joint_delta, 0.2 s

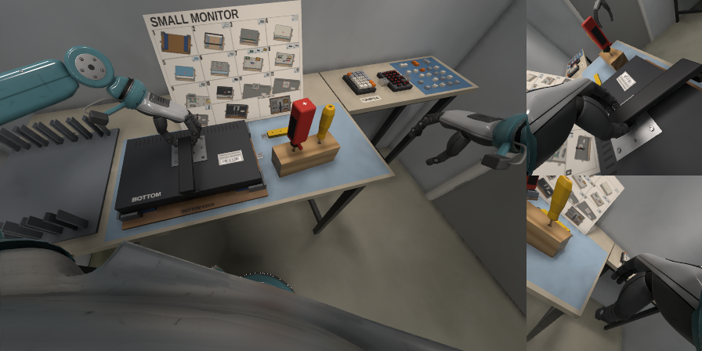R joints 59 64 -45 110 66 -55 14, 562 -286 126, 16 8 -98, 89 42 18, 66, tips 15 6 125, 21 87 125, 4 87 126. L joints 59 79 -53 110 107 -61 -37, 439 323 95, -7 -4 -100, -50 87 0, 30, tips 16 -23 124, 22 -68 126, 5 -69 125. Torso joints 245. Base. Head 16 58. Camera 160 19 477, 51 14 -85, 27 -96 0

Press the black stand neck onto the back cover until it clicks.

R500500500500500500500501t500500500i500501500m500500500 L497499499499499504497485t503474492i499518495m500509497 B500500500
